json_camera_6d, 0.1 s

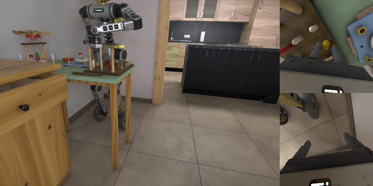R -525 -157 1928, 4 92 40, -91 -13 39, 110. L -313 -240 1125, -4 94 35, -53 -32 78, 37. Base. Camera 1032, 4 -93 -36
{"right": {"position": [-0.525, -0.157, 1.928], "rotation": [-0.411, 0.378, -0.829, -0.911, -0.132, 0.391], "gripper": 0.110}, "left": {"position": [-0.313, -0.240, 1.125], "rotation": [-0.845, 0.160, -0.511, -0.534, -0.316, 0.784], "gripper": 0.037}, "base": [0.000, 0.000, 0.000]}

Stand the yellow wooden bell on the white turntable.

{"right": {"position": [-0.525, -0.157, 1.928], "rotation": [-0.411, 0.378, -0.830, -0.911, -0.132, 0.391], "gripper": 0.110}, "left": {"position": [-0.313, -0.232, 1.128], "rotation": [-0.845, 0.159, -0.511, -0.533, -0.316, 0.785], "gripper": 0.037}, "base": [0.000, 0.000, 0.000]}
